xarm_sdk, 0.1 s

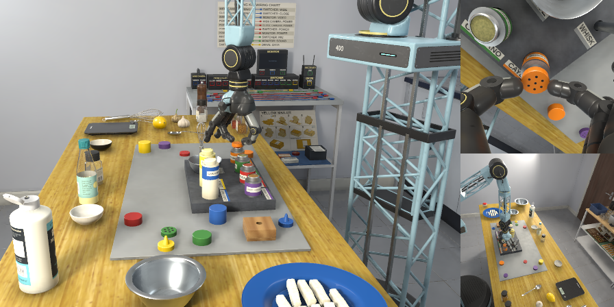R 480 -171 1009, 0 0 -100, 42 -91 0, 30, tips 0 -30 158, 30 105 171, 0 23 161, -30 108 170. Base. Camera 1219 1116 1455, -46 -83 -31, -88 48 2
arm.set_servo_cartesian([479.7, -170.6, 1008.8, -179.8, 0.1, 24.6])
arm.set_gripper_position(168)
arm.move_thumb(0.0, -30.3, 158.2)
arm.move_index(30.3, 105.0, 170.7)
arm.move_middle(0.0, 23.2, 160.7)
arm.move_ring(-30.3, 107.7, 170.4)
base.move(0.0, 0.0, 0.0)

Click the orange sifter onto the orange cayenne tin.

arm.set_servo_cartesian([479.8, -170.6, 1003.7, -179.8, 0.0, 24.6])
arm.set_gripper_position(88)
arm.move_thumb(0.0, -27.2, 157.1)
arm.move_index(30.3, 105.1, 170.6)
arm.move_middle(0.0, 18.2, 158.6)
arm.move_ring(-30.3, 113.3, 166.0)
base.move(0.1, 0.0, 0.0)
